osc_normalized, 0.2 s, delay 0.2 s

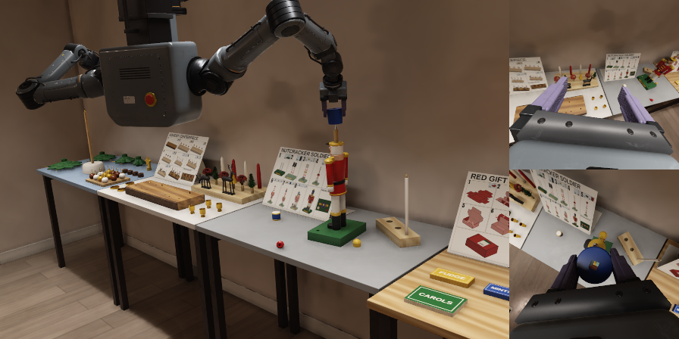R 381 -514 1280, 47 17 -86, 33 -94 0, 57. L 384 452 1428, 69 -55 -48, -62 -78 0, 94. Base. Camera -1369 -1187 1532, 84 49 -23, 49 -87 -7

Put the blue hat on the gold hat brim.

[0.086, 0.028, -0.028, 0.001, 0.000, 0.015, -0.02, 0.000, 0.000, 0.000, 0.000, 0.000, 0.000, -1.00, 0.000, 0.000, 0.000]
